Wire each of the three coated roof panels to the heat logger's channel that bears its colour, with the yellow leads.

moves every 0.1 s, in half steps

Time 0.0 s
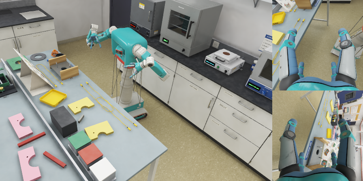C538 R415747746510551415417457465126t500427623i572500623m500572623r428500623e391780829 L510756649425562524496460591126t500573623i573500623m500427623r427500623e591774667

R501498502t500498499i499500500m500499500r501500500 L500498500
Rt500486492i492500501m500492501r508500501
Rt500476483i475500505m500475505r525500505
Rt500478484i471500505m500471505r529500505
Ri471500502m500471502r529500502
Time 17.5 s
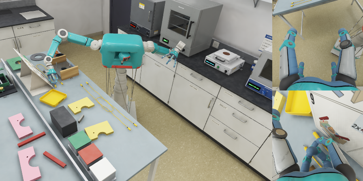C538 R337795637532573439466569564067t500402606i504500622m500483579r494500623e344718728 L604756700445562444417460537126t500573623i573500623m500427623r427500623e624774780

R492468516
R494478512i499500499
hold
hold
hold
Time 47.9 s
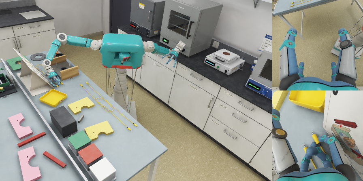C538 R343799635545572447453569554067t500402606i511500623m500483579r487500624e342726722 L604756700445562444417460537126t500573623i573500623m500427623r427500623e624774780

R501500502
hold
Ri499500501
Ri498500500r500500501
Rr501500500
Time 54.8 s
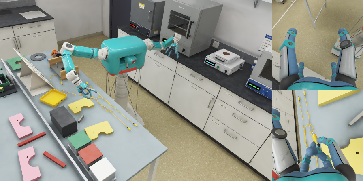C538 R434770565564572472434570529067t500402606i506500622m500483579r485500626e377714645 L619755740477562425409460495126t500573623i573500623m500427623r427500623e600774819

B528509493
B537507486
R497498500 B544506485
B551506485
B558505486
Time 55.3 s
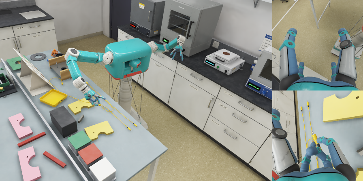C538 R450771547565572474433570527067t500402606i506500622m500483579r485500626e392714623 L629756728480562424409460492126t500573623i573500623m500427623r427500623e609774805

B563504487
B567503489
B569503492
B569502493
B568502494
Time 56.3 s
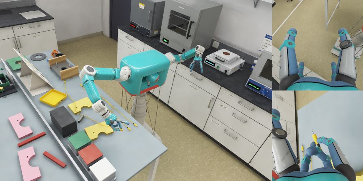C538 R497771486565572477432569524067t500402606i506500622m500483579r485500627e433714563 L669756673482562423409459488126t500573623i573500623m500427623r427500623e644774752

B537501495
B528501493
B518501492
B508501491
hold
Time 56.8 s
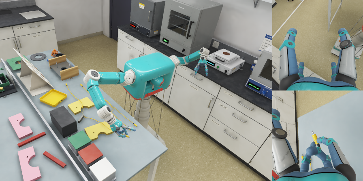C538 R504771475565572477432569525067t500402606i506500622m500483579r485500627e441714552 L677756662482562423409459488126t500573623i573500623m500427623r427500623e652774741

hold
hold
hold
hold
hold
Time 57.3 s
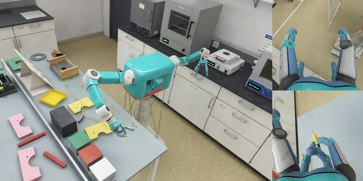C538 R503771476565572476433569525067t500402606i506500622m500483579r485500627e440714553 L677756661482562424409460489126t500573623i573500623m500427623r427500623e653774741

hold
hold
R509502488501514502500
R516504478500528503500
R519504475500534503500
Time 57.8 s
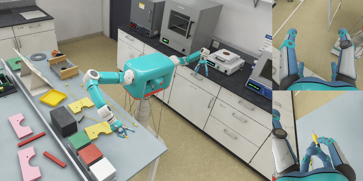C538 R505771473562573470435569532067t500402606i506500622m500483579r485500627e441715552 L677756662482562423409460489126t500573623i573500623m500427623r427500623e653774741

R516504478500534503500
R514504479501534502500
R511504479500536500500
R508506478498536501500
R508506481500534503500
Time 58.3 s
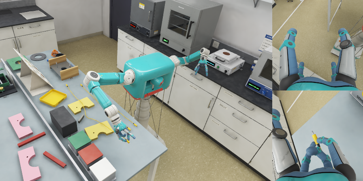C538 R508773467549573453447568551067t500402606i506500622m500483579r485500627e441717550 L677756662482562423409460489126t500573623i573500623m500427623r427500623e653774741

R508506481501534502500
R507504479501536502500
R504504479500536500500
R502504480500536500500
R501506482501536502500
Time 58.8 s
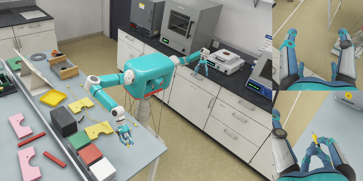C538 R509775462532574441465567566067t500402606i506500622m500483579r485500627e443723545 L677756662482562423409460489126t500573623i573500623m500427623r427500623e653774741

R500508480501534502500
R500506480500534500500
R500506480498536501500
R498506481498536501500
R498506481501534502500
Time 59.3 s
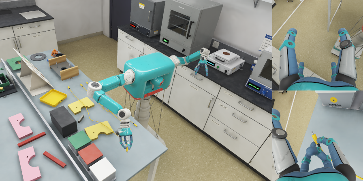C538 R509778456511575435487566574067t500402606i506500622m500483579r485500627e448731538 L677756662482562423409460489126t500573623i573500623m500427623r427500623e653774741

R496506482503534500500
R496508482502534499500
R495508481500534500500
R494508482501534502500
R494508482501534502500
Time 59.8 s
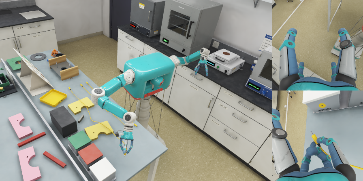C538 R507780452493576436509565576067t500402606i506500622m500483579r485500627e455739531 L677756662482562423409460489126t500573623i573500623m500427623r427500623e653774741

R492510481500534500500
R491510479500534500500
R490510480502534499500
R487510480502534499500
R484510477502532499500i502500502
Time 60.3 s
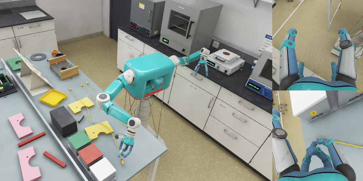C538 R504784446472577443535563569067t500402606i502500620m500483579r489500625e465744525 L677756662482562423409460489126t500573623i573500623m500427623r427500623e653774741

R480512475501530502500
R477514474501526502500
R475514474500516500500
R476510476
R483504485
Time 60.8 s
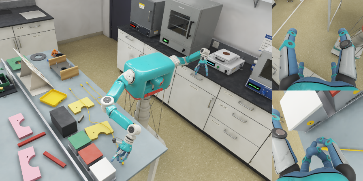C538 R498788439462578450547563562067t500402606i505500622m500483579r489500625e472748522 L677756662482562423409460489126t500573623i573500623m500427623r427500623e653774741

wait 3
R498498501
hold
hold
Ri504500501r497500500
hold
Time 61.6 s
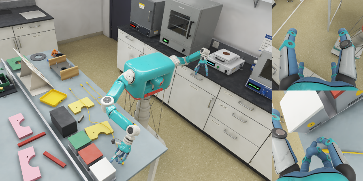C538 R497788439462578450547563562067t500402606i505500622m500483579r489500625e472748522 L677756662482562423409460489126t500573623i573500623m500427623r427500623e653774741

Ri504500500
Ri504500500r500500499
Ri504500501
Ri503500501
Rr501500499
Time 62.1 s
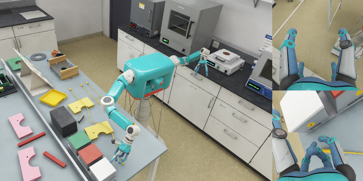C538 R497788439462578450547563562067t500402606i511500623m500483579r488500624e472748523 L677756662482562423409460489126t500573623i573500623m500427623r427500623e653774741

hold
hold
R500500510498486501500
R502502519498472501500
R502500522497464500500
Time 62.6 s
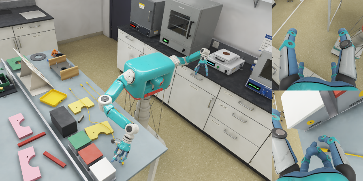C538 R498789440466577446540564566067t500402606i511500623m500483579r489500623e468747524 L677756662482562424409460489126t500573623i573500623m500427623r427500623e653774741

R502500519497464500500
R502500519498466501500e456480522
R501500517498466501500e460476524
R501500517497464500500e462476522
R501498514496464498500
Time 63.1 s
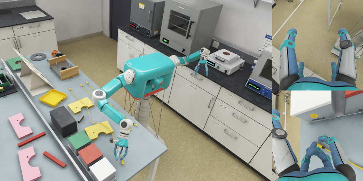C538 R499788444485575435517566573067t500402606i511500623m500483579r489500623e456741531 L677755662482562423409460489126t500573623i573500623m500427623r427500623e653774741

R504506518497466500500
R501496514497466500500
R500502516497464500500
R500500516497464500500
R502502516497466500500
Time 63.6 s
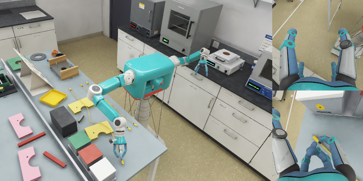C538 R500790449509573432490568572067t500402606i511500623m500483579r489500623e448736537 L677756662482562423409460489126t500573623i573500623m500427623r427500623e653774741

R502502516499466498500
R502504522499468498500
R502502522498474497500
R501500514499484498500
hold
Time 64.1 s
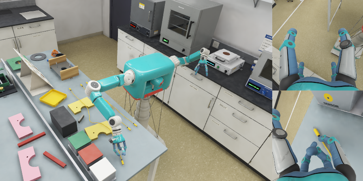C538 R501791453525571434475570567067t500402606i511500623m500483579r489500623e444731542 L677756662482562423409460489126t500573623i573500623m500427623r427500623e653774741

hold
hold
hold
R505512491500504500500
R509524483500506500500
